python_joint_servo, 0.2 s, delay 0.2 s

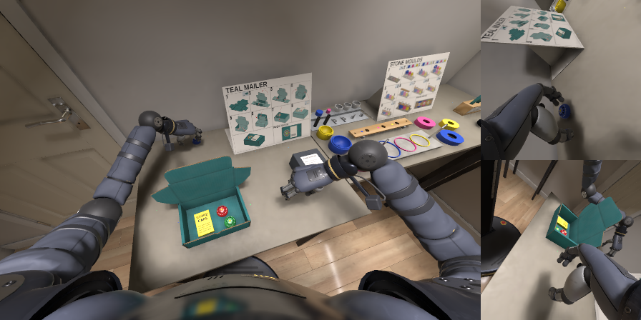R joints 13 52 -16 130 85 -85 -50, 352 -188 120, 11 1 -99, -11 99 0, 54, tips 15 12 124, 24 81 125, 6 81 126, -10 40 66, -22 39 60. L joints 37 28 -22 81 52 -69 -50, 649 235 62, 27 15 -95, -51 86 0, 58, tips 15 -10 125, 24 -83 125, 6 -83 125, -10 -40 66, -22 -39 60. Torso joints 701. Base. Head 0 53. Camera 125 0 605, 60 0 -80, 0 -100 0
right.servo_j([0.235, 0.900, -0.285, 2.273, 1.484, -1.486, -0.872])
right.gripper.move(0.054)
right.move_thumb(0.015, 0.012, 0.124)
right.move_index(0.024, 0.081, 0.125)
right.move_middle(0.006, 0.081, 0.126)
right.move_ring(-0.010, 0.040, 0.066)
right.move_little(-0.022, 0.039, 0.060)
left.servo_j([0.645, 0.482, -0.391, 1.406, 0.901, -1.205, -0.878])
left.gripper.move(0.058)
left.move_thumb(0.015, -0.010, 0.125)
left.move_index(0.024, -0.083, 0.125)
left.move_middle(0.006, -0.083, 0.125)
left.move_ring(-0.010, -0.040, 0.066)
left.move_little(-0.022, -0.039, 0.060)
torso.move(0.701)
base.move(0.000, 0.000, 0.000)
head.move(0.000, 0.921)

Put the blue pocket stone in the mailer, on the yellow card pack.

right.servo_j([0.234, 0.900, -0.285, 2.275, 1.484, -1.486, -0.870])
right.move_middle(0.006, 0.082, 0.126)
right.move_ring(-0.010, 0.040, 0.065)
right.move_little(-0.021, 0.039, 0.060)
left.servo_j([0.771, 0.383, -0.429, 1.131, 0.897, -1.118, -0.992])
left.move_thumb(0.015, -0.011, 0.125)
left.move_index(0.024, -0.084, 0.125)
left.move_ring(-0.010, -0.040, 0.065)
left.move_little(-0.021, -0.039, 0.060)
head.move(0.001, 0.920)
